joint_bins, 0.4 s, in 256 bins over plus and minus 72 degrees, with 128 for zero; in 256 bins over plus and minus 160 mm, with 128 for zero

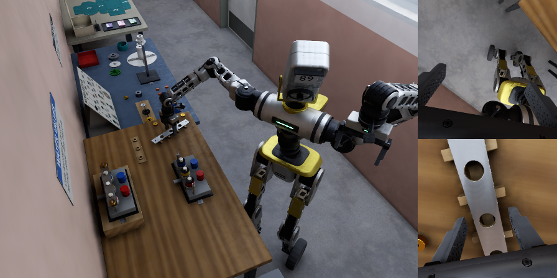R joints 89 119 -114 93 -91 65 -17, 144 -626 886, 0 0 -100, 16 99 0, 58. L joints 9 144 26 92 -30 112 -156, 273 296 1380, 0 0 -100, 0 -100 0, 110. Torso joints 467. Base. Camera 1062 353 2097, -56 -44 -70, -59 80 -3

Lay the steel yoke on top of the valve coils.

128 128 128 128 128 128 128 59 128 128 128 128 128 128 128 255 128 128 128 128
